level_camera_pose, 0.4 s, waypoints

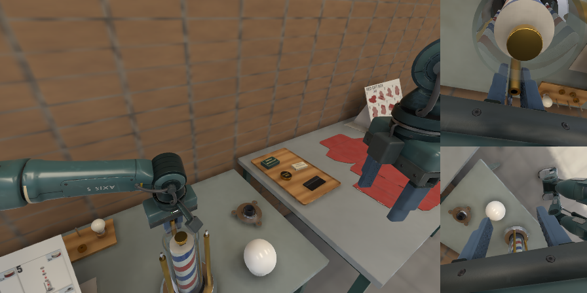R 267 253 250, 0 100 -1, 4 -1 -100, 64. L -121 456 345, -11 98 17, -86 -1 -50, 18. Base. Head -8 32. Camera 684, 0 53 85, 100 0 0
R567563313500600499504499400064 L470614336489598517414499450018 B500500500 E500500

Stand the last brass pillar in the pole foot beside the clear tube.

L469611337489598518414499450028
